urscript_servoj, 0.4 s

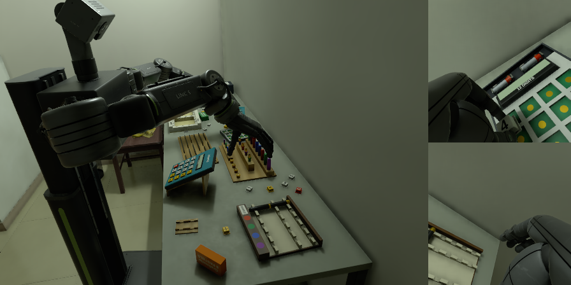R joints 121 54 -111 116 74 -68 65, 527 -200 291, 0 0 -100, 100 0 0, 81, tips 13 -10 103, 18 89 104, 3 90 105, -11 90 102, -24 88 86. L joints 92 78 -123 77 86 -22 28, 512 553 49, 4 -11 -99, -94 -34 0, 6, tips 13 -27 104, 13 -53 106, 6 -37 56, -8 -35 50, -18 -34 45. Torso joints 703. Base. Camera 478 -826 640, -6 89 -45, 100 3 -7
servoj([2.1045, 0.9504, -1.9361, 2.0184, 1.2994, -1.1939, 1.1325]) # right
rq_move(0) # right
set_thumb([0.013, -0.010, 0.103]) # right
set_index([0.018, 0.089, 0.104]) # right
set_middle([0.003, 0.090, 0.105]) # right
set_ring([-0.011, 0.090, 0.102]) # right
set_little([-0.024, 0.088, 0.086]) # right
servoj([1.5997, 1.3648, -2.1553, 1.3431, 1.5029, -0.3849, 0.4943]) # left
rq_move(237) # left
set_thumb([0.013, -0.027, 0.104]) # left
set_index([0.013, -0.053, 0.106]) # left
set_middle([0.006, -0.037, 0.056]) # left
set_ring([-0.008, -0.035, 0.050]) # left
set_little([-0.018, -0.034, 0.045]) # left
set_torso([0.703])
set_base([0.000, 0.000, 0.0000])

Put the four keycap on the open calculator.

servoj([1.5647, 1.3631, -2.1624, 1.3449, 1.5122, -0.3363, 0.4672]) # left
rq_move(255) # left
set_thumb([0.014, -0.033, 0.103]) # left
set_index([0.014, -0.046, 0.103]) # left
set_middle([0.006, -0.038, 0.056]) # left
set_base([0.000, 0.000, -0.0001])
